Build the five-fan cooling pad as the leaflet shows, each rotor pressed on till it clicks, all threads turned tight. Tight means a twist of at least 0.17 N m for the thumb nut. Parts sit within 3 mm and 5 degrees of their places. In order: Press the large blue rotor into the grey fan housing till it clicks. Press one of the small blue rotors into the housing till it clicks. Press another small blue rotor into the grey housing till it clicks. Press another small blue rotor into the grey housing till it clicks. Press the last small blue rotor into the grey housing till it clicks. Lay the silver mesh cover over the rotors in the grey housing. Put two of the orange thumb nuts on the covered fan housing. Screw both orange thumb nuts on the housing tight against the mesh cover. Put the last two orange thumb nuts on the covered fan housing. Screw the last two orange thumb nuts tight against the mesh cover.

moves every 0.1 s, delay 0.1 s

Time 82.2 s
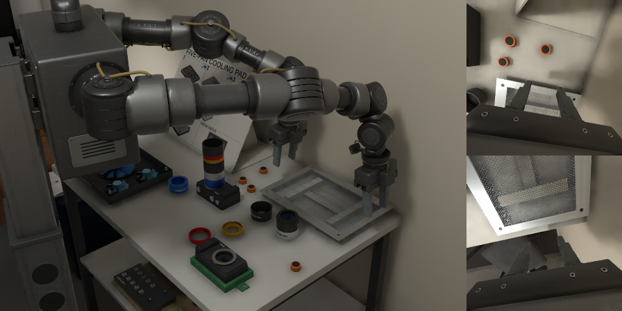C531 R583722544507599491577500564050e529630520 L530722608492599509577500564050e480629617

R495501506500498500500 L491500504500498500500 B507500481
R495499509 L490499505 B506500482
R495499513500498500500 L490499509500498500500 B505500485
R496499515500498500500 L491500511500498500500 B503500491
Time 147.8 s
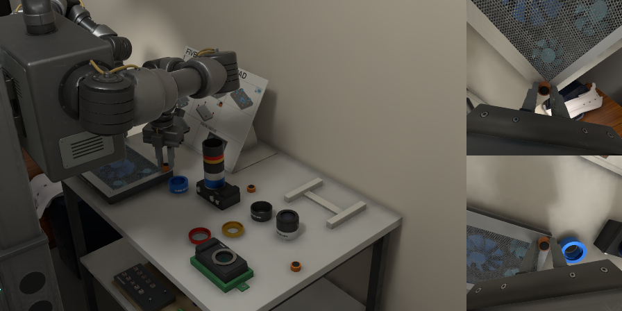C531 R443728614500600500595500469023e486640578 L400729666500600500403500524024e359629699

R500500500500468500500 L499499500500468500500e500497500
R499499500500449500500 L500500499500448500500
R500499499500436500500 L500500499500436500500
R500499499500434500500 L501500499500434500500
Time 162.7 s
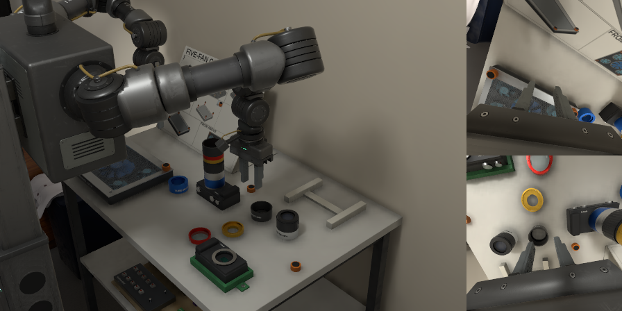C531 R505713565500600500430500571038e526608520 L431713652499600500583501445038e395618692

hold
hold
R501500500
R501500500
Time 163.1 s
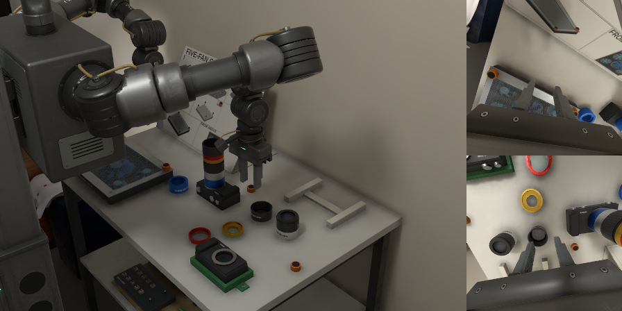C531 R505713565500600500430500571038e526609520 L431713652500600500583500445038e395618692

hold
hold
hold
hold
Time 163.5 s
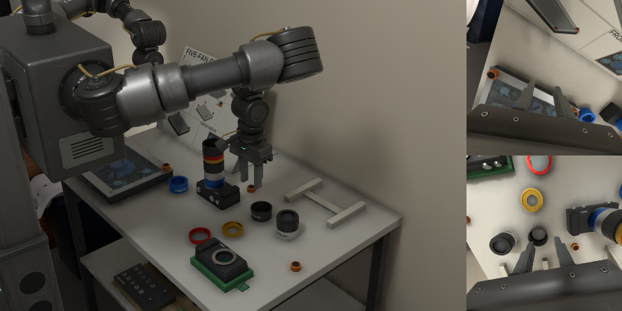C531 R505713565500600500430500571038e526609520 L431713652500600500583500445038e395618692

B499500495
B496500481
L500500499 B493500462
L501499498 B490501445
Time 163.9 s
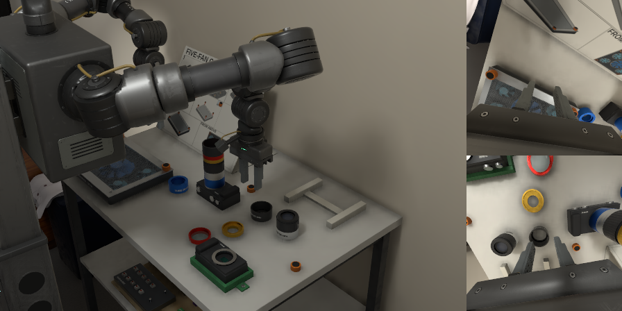C531 R505714563500600500431500572038e526609517 L432713651500600500582500443038e396618692

R501500496 B489501439
L501499498 B490501443
B492500457
R499499503 B495500477
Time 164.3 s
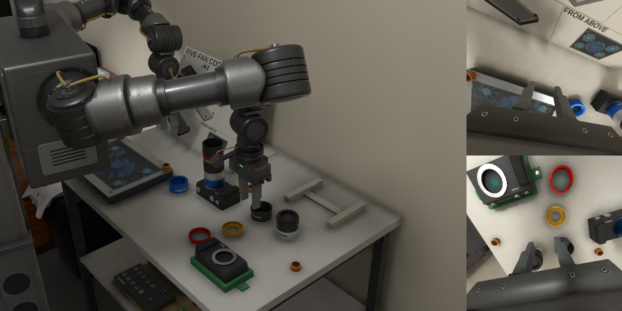C531 R504714541500600500443500582038e517609493 L445713639500600500573500431038e416618685

hold
L499501503
hold
hold
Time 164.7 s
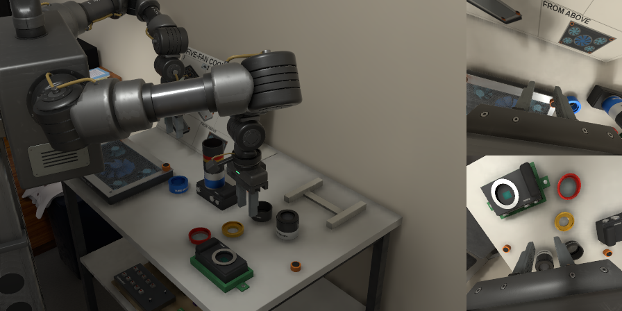C531 R502713536500600500447500585038e514608487 L448713637500600500570500428038e421618683

R500500500
L499499499
hold
R500500500
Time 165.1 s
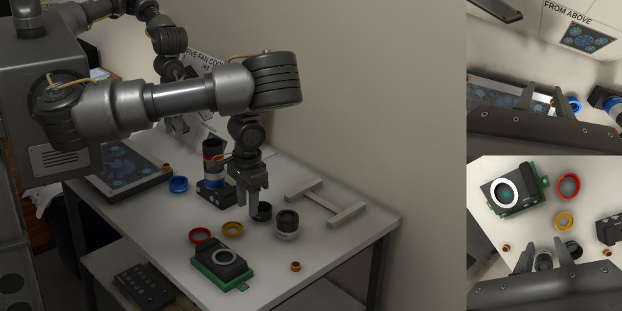C531 R502713536500600500446500584038e514608487 L448713637500600500570500428038e421618683

hold
hold
R506501494 L508485494
R513502488500499500500 L518472486
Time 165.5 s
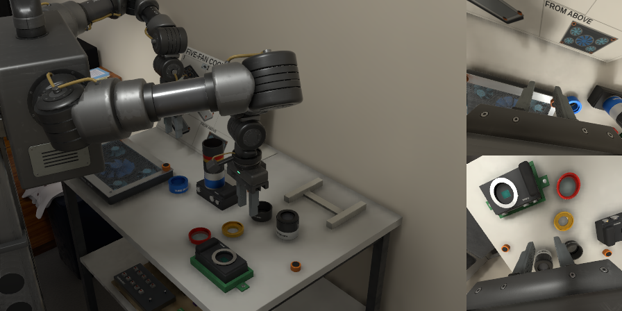C531 R502713536500600500446500584038e514609487 L448713637500600500570500429038e421618683

R521503480500491500500e500508473 L535473473500499500500
R526503475500483500500e499510470 L548485462500498500500
R527504473500475500500 L558495455500497500500e548487448
R527504475500471500500e497506474 L560499455500497500500e546488443
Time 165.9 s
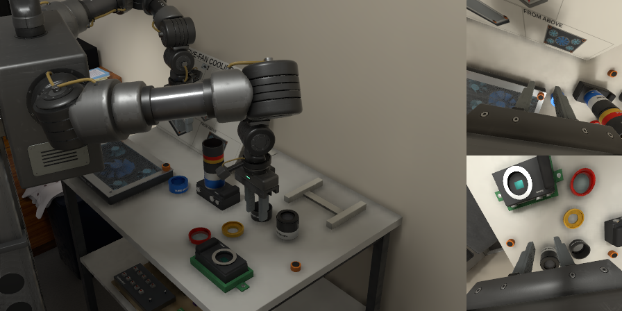C531 R509714530500600500438500578038e514611479 L459705628500600500571500429038e430612675

R525503477500469500500e497509475 L559499457
R524502477500468500500e497506478 L558500456500497499500
R524504476500468500500 L558501455500497499500
R526506476500469499500e496503482 L558506456500497500500
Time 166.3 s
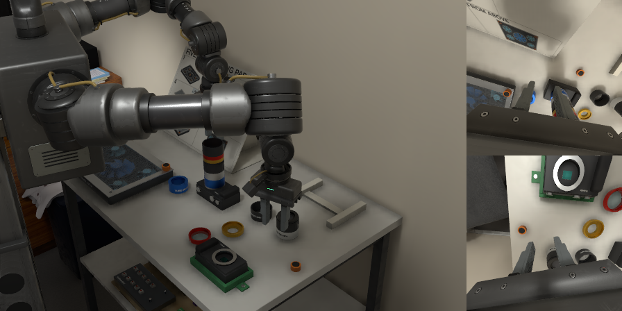C531 R519716521500600500412500548038e513613470 L482704612499600500573501432038e447609654

R525510477500475499500e497511485 L550522462500498500500
R522513480500482500500e498513488 L541538470500498499500
R514515487500491500500e499512493 L524546483e511539466
R506516494 L510544494e506537483
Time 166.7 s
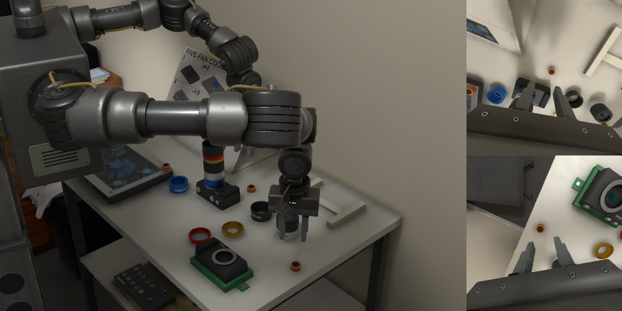C531 R529719512500600500401500516038e512616464 L503711597499600500575501434038e458616631

R501510499 L501529501e502525496
hold
hold
hold
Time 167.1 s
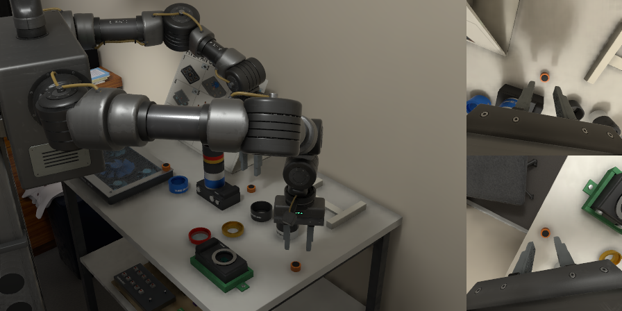C531 R531723511500600500401500513038e512619464 L505723596500600500576500435038e460626626

L500501500
hold
hold
R500499501
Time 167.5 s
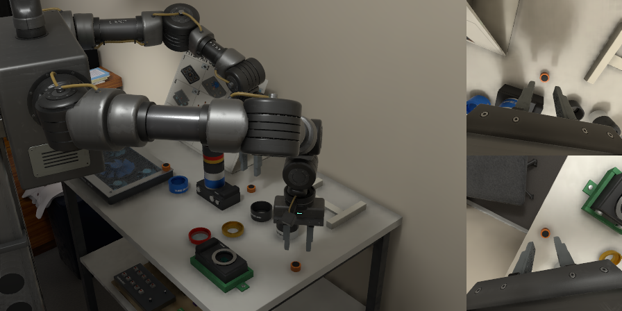C531 R531723511500600500401500514038e512619464 L505723596500600500576500435038e460626627

hold
hold
hold
R498516500 L500517499
R497533500e501528503 L499533499
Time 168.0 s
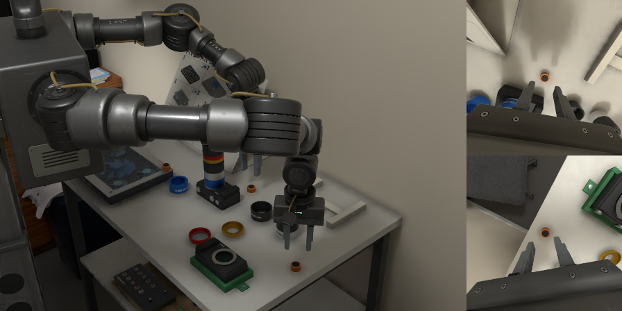C531 R531723511500600500401500514038e512619464 L505723596500600500576500435038e460626627

R497541499e501534504 L499540498
R499535500e500527504 L500534500
R500519500e500515503 L501519500
L499508500
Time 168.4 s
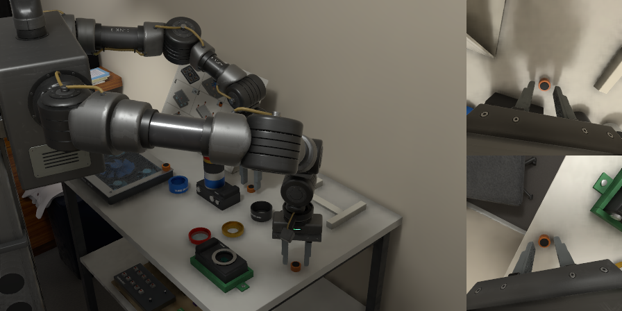C531 R530736511500600500401500514038e512629465 L505736595500600500576500435038e460636623

R499500500
hold
L500500500
hold
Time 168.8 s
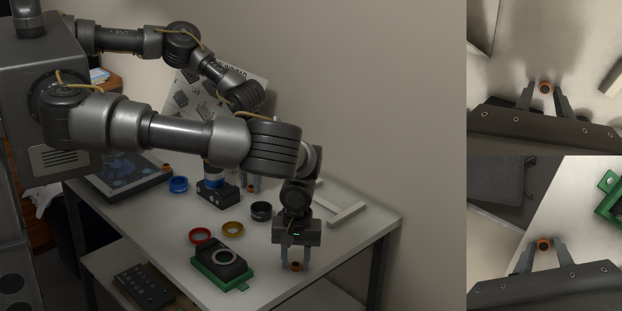C531 R530738511500600500401500514038e512631465 L505738595500600500576500435038e460637622

R500500500500500500462 L500500500500500500462
hold
hold
hold
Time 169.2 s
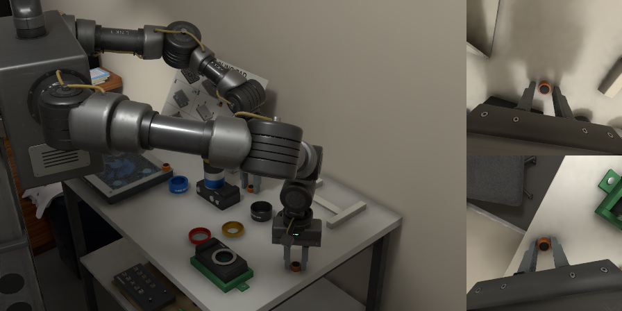C531 R530738511500600500401500514024e512631465 L505738595500600500576500435026e460637622

R500497501 L500497500
R500486501500499500500 L500481501
R499472501500496500500 L500462501
R494458504500491500500 L498444502
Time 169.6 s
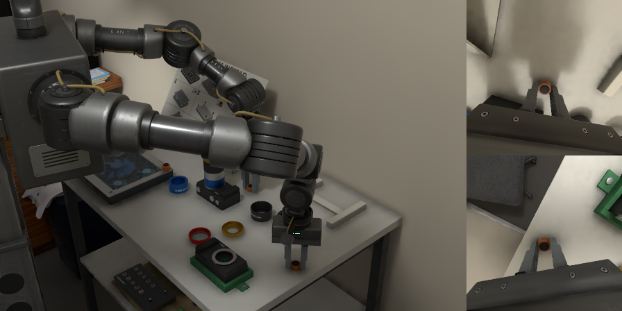C531 R530737511500600500401500513024e512630465 L505736595500600500576500435024e460636623

R488452509500484500500 L493436504
R478458517499479500500 L484437513500499501500
R469468525499476501500 L474445522500495501500e487458539
R461481532499474501500 L466465530499479501500e482466546
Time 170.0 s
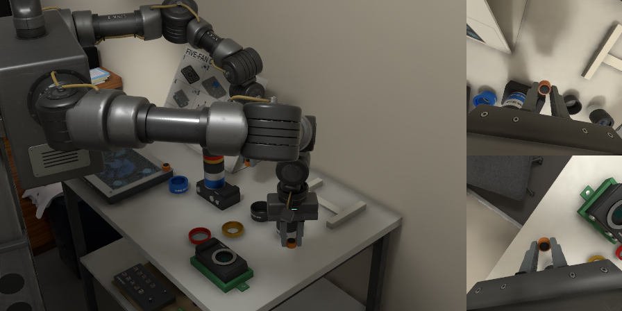C531 R526720514501600501400501495024e512620463 L503714597501600500576500435024e458620631

R457489536500473501500 L462484533499461501500e480482547
R456494536500474500500 L462497532499449501500e480492543
R456495535500475500500 L464500529500446501500e481495537
R457496534500478500500 L465504528500446501500e480502537
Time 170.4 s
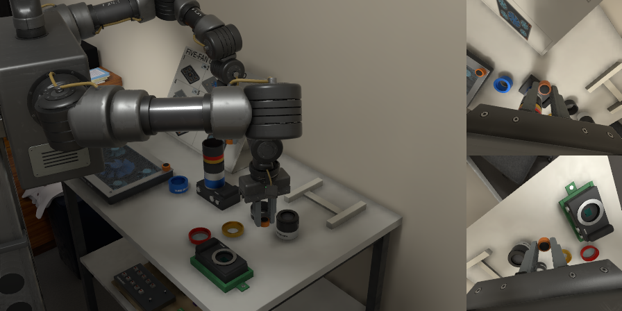C531 R512715524500600500406500465024e514616473 L491704607500600500593500463024e451611649

R459497532500482501500 L466510528500449500500e479511537
R466497528500489501500 L472520523500463500500
R474497521 L482527515500480500500
R485498512 L492520506500492501500
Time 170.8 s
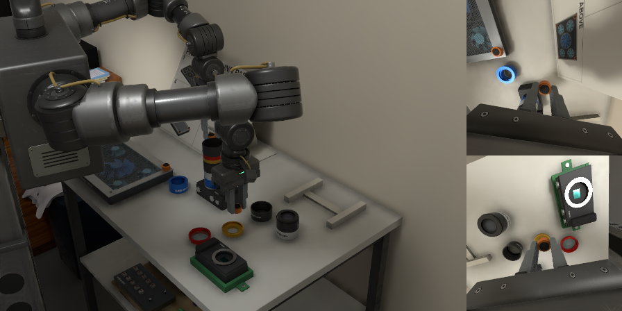C531 R496713537500600500419500441024e514615489 L478706617500600500595500531024e443614662

L498509501
L500501499
hold
hold
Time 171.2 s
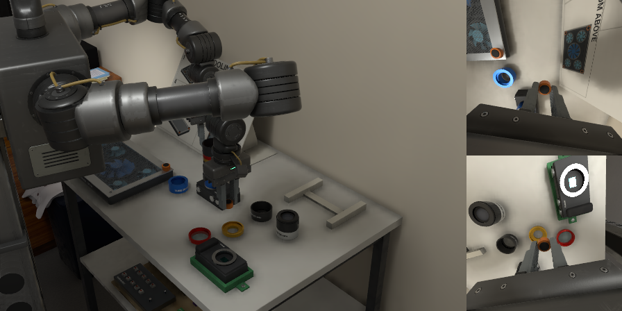C531 R490713541500600500420499439024e514615493 L474713620500600500591500542024e442618664

hold
B499500501
B495500508
B486500521
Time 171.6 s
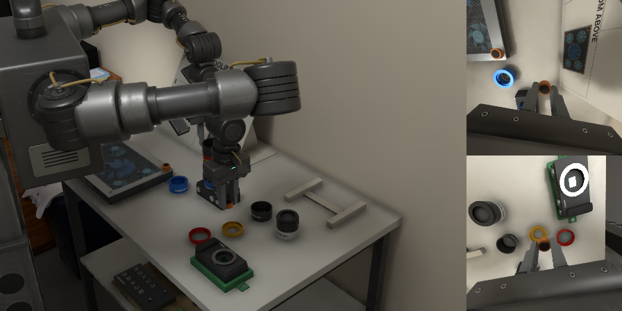C531 R490713541500600500421499439024e514615493 L474713620500600500591501541024e442618664

B475499537
R496498501 L496498501500500499500 B466499550
R495498501500499499500 L494498501 B460498559
R498499500 B454497567
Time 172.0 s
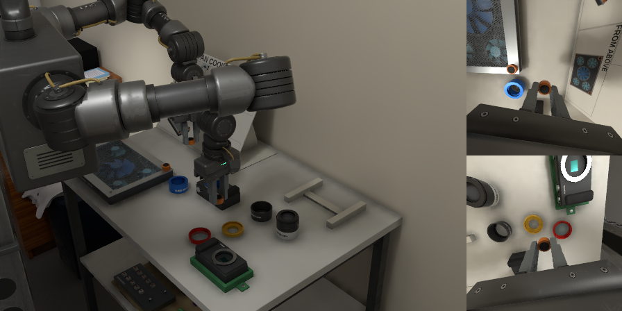C531 R482713548499600500427499432024e510615503 L458713625499600500586501550024e420618665

R500500500 L499500500 B452497572
B453497571
L500499500 B456497567
B461498559
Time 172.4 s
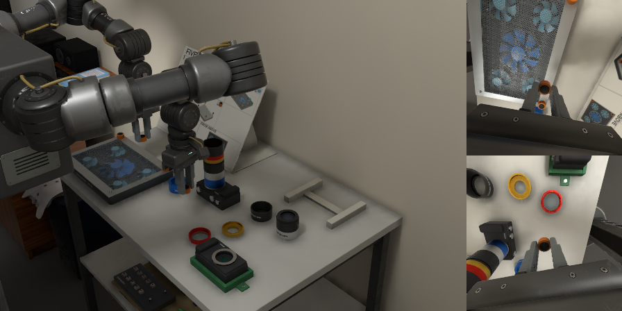C531 R460713560500600500443500418024e497615522 L420713630500600500574500567024e376618662

Re500496500 B467498549
L502500499 B476499536
R502501499 B486500521
R503501499 L503501500
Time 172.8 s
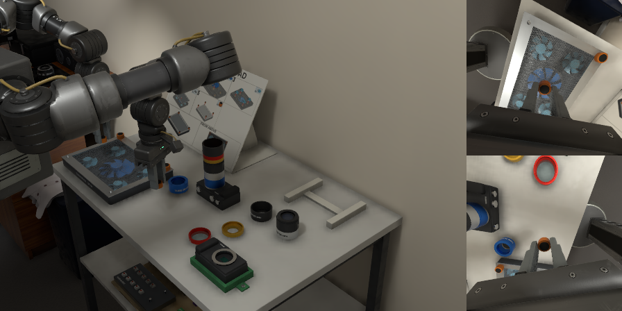C531 R443713565500600500456500410024e486614533 L393713628500600500563500577024e345618654

L504501500
hold
R500500500500501500500
hold
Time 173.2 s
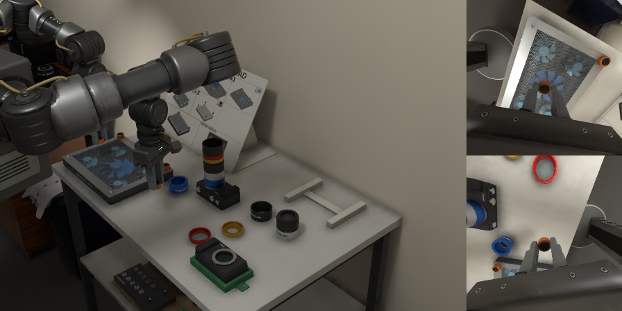C531 R443713565500600500457500410024e485614533 L393713628500600500563500578024e344618653

hold
hold
hold
hold
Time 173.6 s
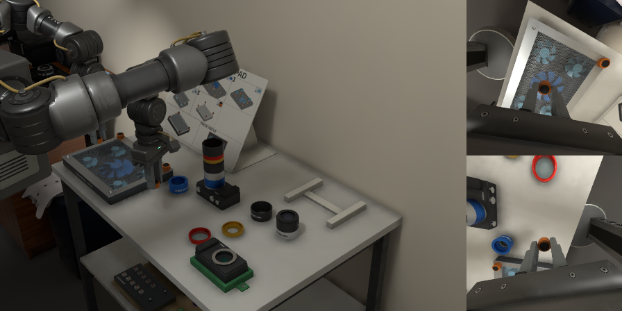C531 R442713565500600500457500410024e485614534 L392713628500600500562500578024e343618653

hold
hold
R484501508500493500500 L486501504500493500500
R470503517500485500500 L473503508500485500500
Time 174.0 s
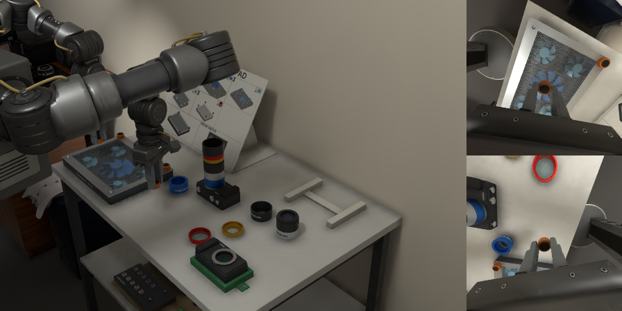C531 R442713565500600500457500410024e485614534 L392713628500600500562500578024e343618653

R460504523500470500500 L466504510500470500500
R459502524500457500500 L468504510500458500500
R462502521500449500500 L473503508500451500500e474506510
R466503519500448500500 L477502506500449500500e476504508
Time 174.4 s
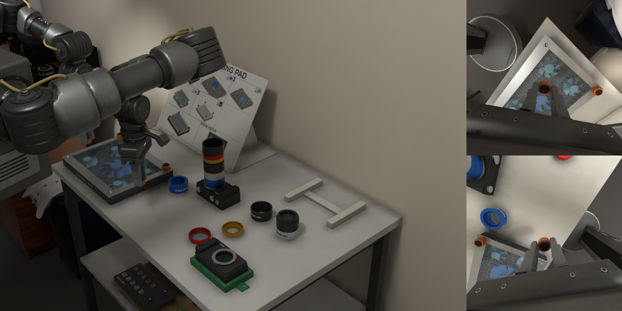C531 R429714572500600500490500400024e476615546 L381714631500600500532500595024e333620657

R465504519501448501500 L477502505500449500500e477496507
R462504522501451501500 L473503507500451500500e476495506
R463504521500466500500 L470503509500466500500e473498506
R468502519500483500500 L470503508500482500500e472500506
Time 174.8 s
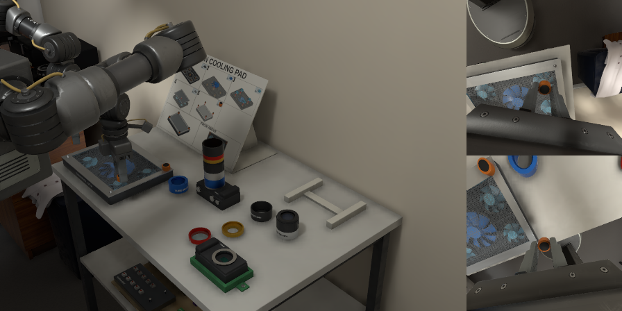C531 R415716579500600500555500417024e464616558 L372715633500600500467500594024e324620659

R480503511500494500500 L480504505
R492504504 L492505502
R500505500 L500504500
R502504499 L501504499
